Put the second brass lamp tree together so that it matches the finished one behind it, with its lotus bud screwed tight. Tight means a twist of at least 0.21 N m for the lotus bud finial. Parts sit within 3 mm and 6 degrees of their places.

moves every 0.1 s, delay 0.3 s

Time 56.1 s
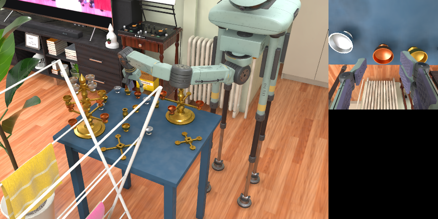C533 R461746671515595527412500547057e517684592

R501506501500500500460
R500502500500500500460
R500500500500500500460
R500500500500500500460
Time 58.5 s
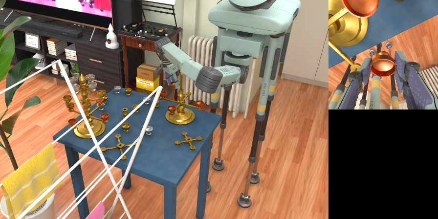C533 R519726652525596515451500587038e551674565

R513501495500504498500
R505500498500502499500
R502500500
hold
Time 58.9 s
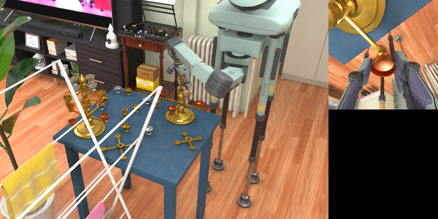C533 R532725648528595512461500592038e557676561

hold
hold
R499503500
R498507500
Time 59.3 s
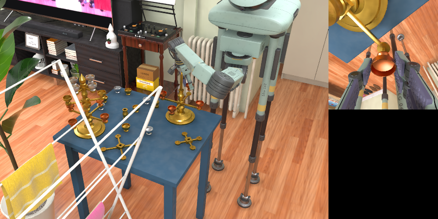C533 R532725647529595511463500593038e557677561

R498509500
R499509500
R500509500
R500509500
R500505500
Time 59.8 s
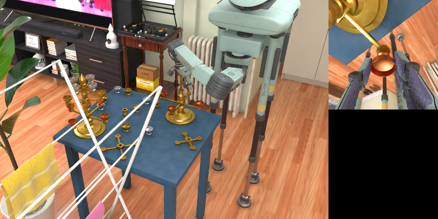C533 R532728647529595511463500593038e556678561

hold
hold
hold
R500501500500500500515
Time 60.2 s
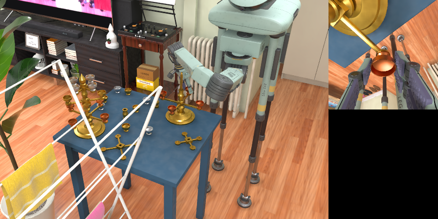C533 R532731647529595511463500593038e556679561

hold
hold
hold
hold
hold
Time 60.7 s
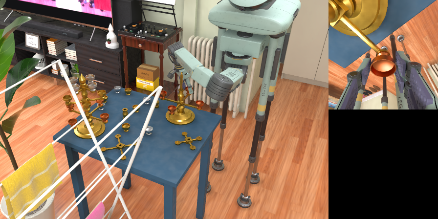C533 R532731647529595511463500593048e556679561

R498493499
R494480497
R482472494499498500500
R466472489498496501500
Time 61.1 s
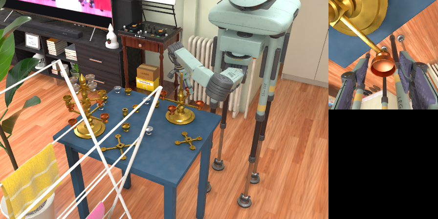C533 R532731647529595511463500593053e556678561

R452478483497494502491e489490508
R447487476496492503500e489495507
R447497468496491504500
R450505460495490504500
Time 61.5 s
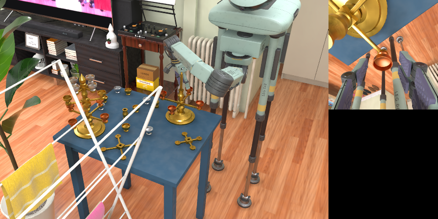C533 R521720644527596511459501591053e554673563

R455512453495490504500
R460516451496490504500
R461519449496490505500
R461520449495490505500
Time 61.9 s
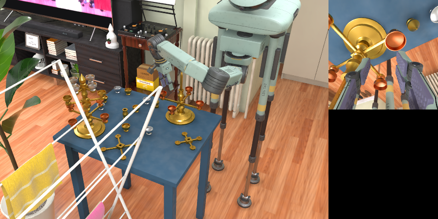C533 R500719630522597509447504585044e553674564

R462519449495491505500e498512497
R462519448496491505500
R462520449496490505500
R461520449496490505500
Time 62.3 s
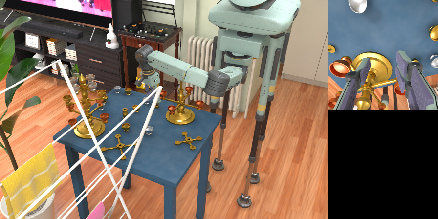C533 R483726609516599506435505576044e553678563

R461519449496490505500
R461519448497490505500
R464518451497491505500
R467517456497492505500
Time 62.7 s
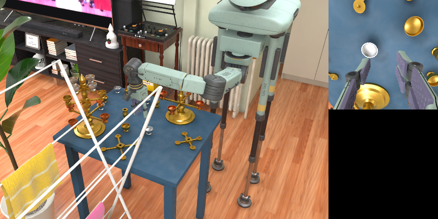C533 R467734588509600504425504566044e548682564

R472514463497493505500
R478512471497494504500
R486508482498496502500
R492504491
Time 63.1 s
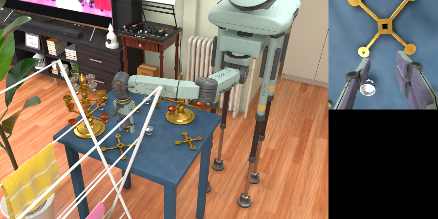C533 R453741568503600502417501555044e540687568

R497502496
R499501499499500501500
hold
hold
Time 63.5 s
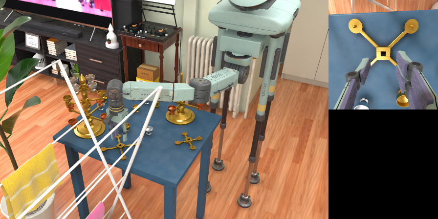C533 R447743561501600501414500551044e537688570

hold
R500508499
R500516499
R500521499
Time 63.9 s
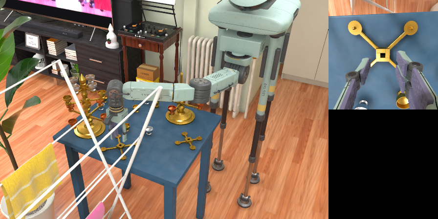C533 R447743561500600500414500551044e537688569

R500521500
R500516500
R500510501500500500460
R500505500500500500460
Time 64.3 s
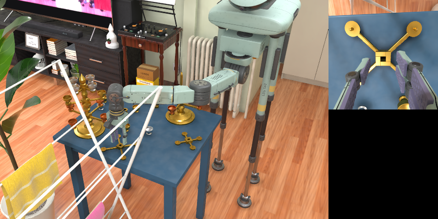C533 R447750561500600500414500551044e537692569

R500502500500500500460
R500500500500500500463
hold
hold
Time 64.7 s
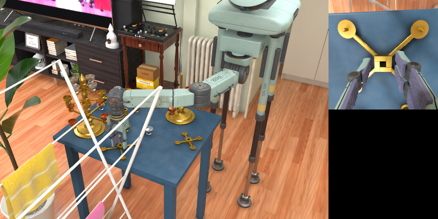C533 R447754561500600500414500551033e537693569

R500498500
R502486502
R505472505
R517460515
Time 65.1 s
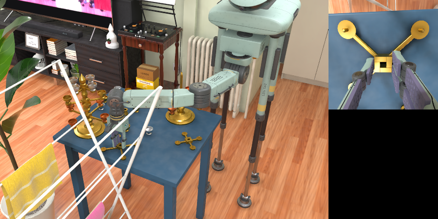C533 R447754561500600500414500551030e537693569

R530456526500499500500
R538456532
R540457534501499500500
R541458535
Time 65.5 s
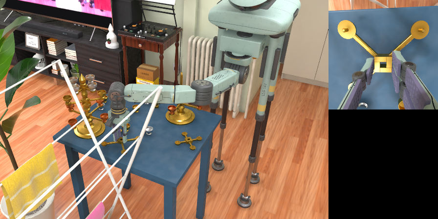C533 R452742565500600500414500551030e545685565

R540459535501499499500e528480494
R541458536e526479497
R540459535501499499500
R540459535
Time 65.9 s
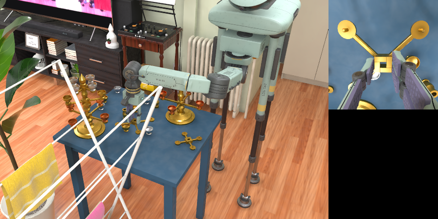C533 R469725580499600499413499550030e559675561

R541459536501499499500
R540460535
R540459535500499499500
R540460535
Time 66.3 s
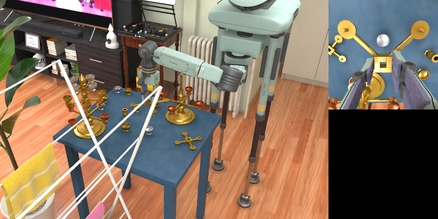C533 R486708594499600500413500549030e570665561

R540462536501499500500e517481508
R541469536e515488505
R540478535501499499500e505499500
R532488528e500503498
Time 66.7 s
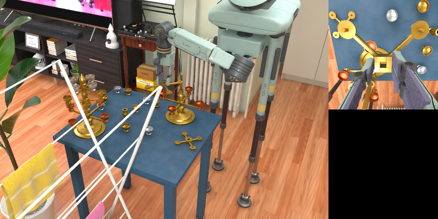C533 R503692609500600499412500548030e579655565

R521496519e501501499
R513499511
R506499506
hold
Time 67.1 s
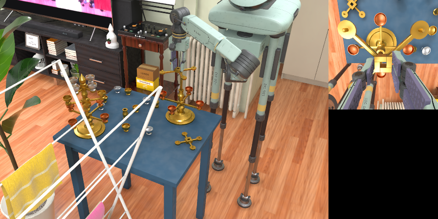C533 R518684622500600499412500547030e581654565

hold
hold
hold
R500503500
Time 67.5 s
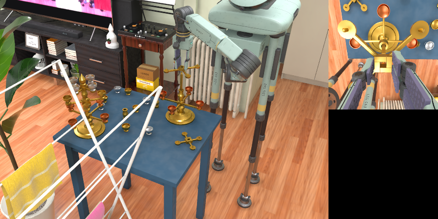C533 R521685624500600500412500547030e581654565

R499508499
R500510499
R500510500
R500510501
R500511500
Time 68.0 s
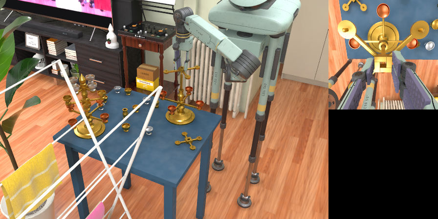C533 R520687624500600500412500547030e581655564

R500514500
R500518500
R500527500e499513493
R500534500e499516491
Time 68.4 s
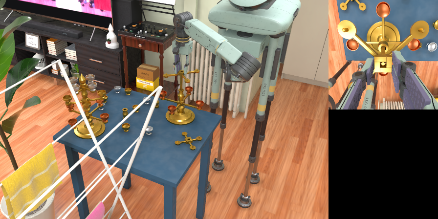C533 R520692624500600500412500547030e582657563

R500533500
R501526500
R501517500
R500511500
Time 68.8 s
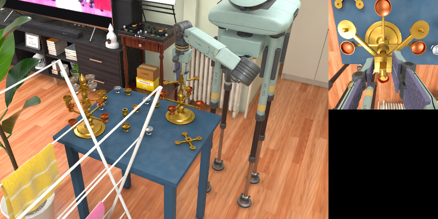C533 R520705624500600500412500547030e581663560

R500505500
hold
hold
R500501500500500500512
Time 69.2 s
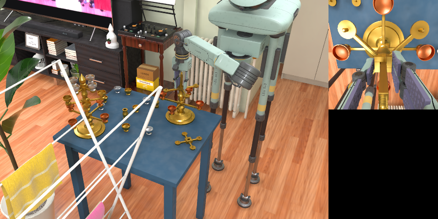C533 R520713624500600500412500547030e582665559

hold
hold
hold
R500500500
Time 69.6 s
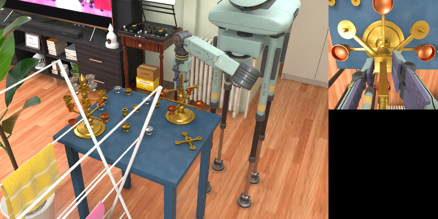C533 R521713624500600500412500547033e582665559

hold
R499493499
R497480498
R486473490504497500500
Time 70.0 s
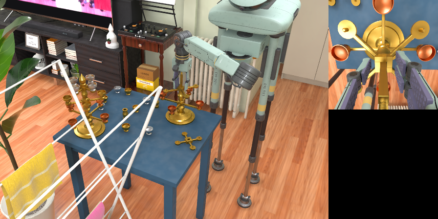C533 R521713624500600500412500547042e582665559

R468477477509493500500e493509497
R452489470513490499503
R444504475513489499500
R442517485513488499500
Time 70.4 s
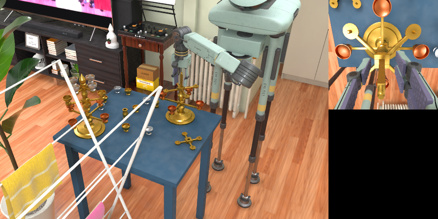C533 R516704621500600504410498544042e581665559

R443529495513489499500
R444538501514489499500e464533499
R446541504514489498500e464535501
R446542506514489497500e464536504
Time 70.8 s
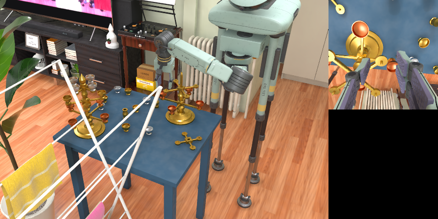C533 R493707612500597524404493528045e569673558

R446542506513489497500e465536507
R449541506513489497500
R453537505512490497500
R459532505510492497500
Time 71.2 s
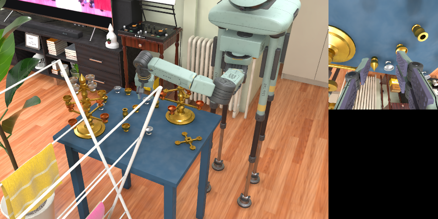C533 R471724614500590543401494512045e553688560

R469524504508494498500
R481515503505496499500
R491508502
R496503501
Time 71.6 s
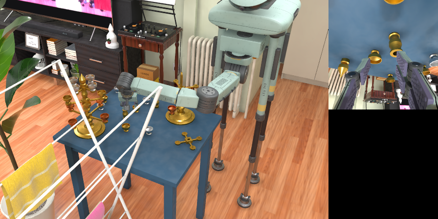C533 R452738616499582557400500499045e541699566

R498501501
hold
hold
hold
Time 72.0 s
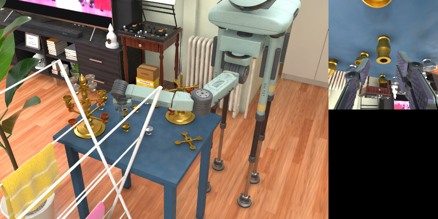C533 R448741616498580560400500496045e539701567

R500508503
R500517507
R500522510
R500520510
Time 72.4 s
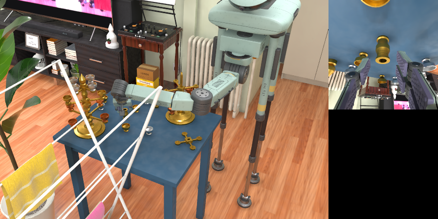C533 R448742617497580560400500496045e539701567

R500516508
R500511505500500500460
R500506502500500500460
R500502501500500500460
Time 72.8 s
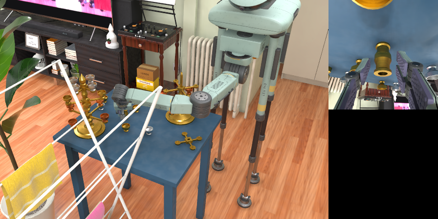C533 R448751621498580560400500496045e538705567

R500500500500500500461
hold
hold
hold
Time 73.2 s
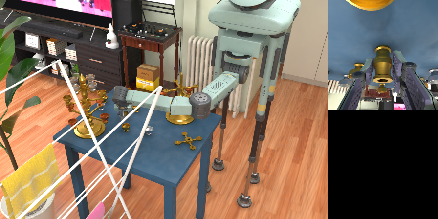C533 R448752621498580560400500496028e538706567

hold
R500497500
R502486500
R505473500
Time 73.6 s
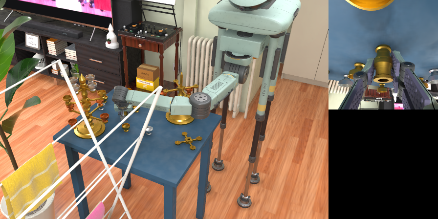C533 R448752621498580560400500496027e538706567

R518461501
R532454502
R541452502501500500500e532480482
R544452502e532482484
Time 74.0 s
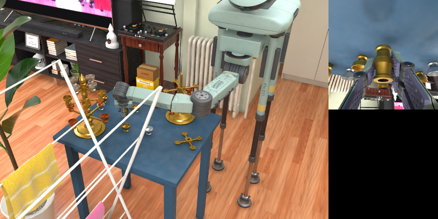C533 R451743622498580560400500496027e541701565

R545452502e533481486
R544452502e531480489
R544453502
R544454502
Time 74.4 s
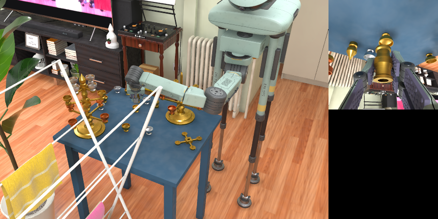C533 R469722622497580560400499495027e555692558

R545453502
R546452502
R545454502
R547457502e530486499
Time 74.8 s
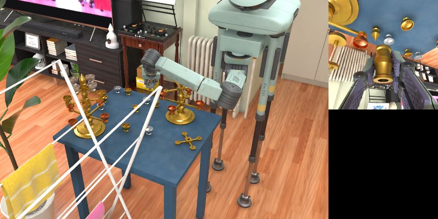C533 R488703623497580560400499496027e569683555

R548466503e531491499
R547476503e532498498
R539487502
R527496501
